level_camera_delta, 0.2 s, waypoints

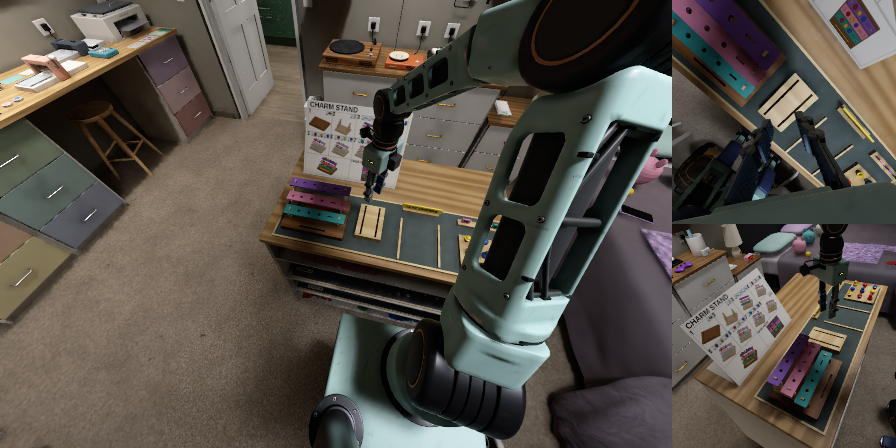R 120 536 486, -1 100 1, 69 0 72, 40. Base. Camera 731, 0 83 56, 100 0 0

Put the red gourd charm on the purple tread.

R543503477499517499500 B500500500
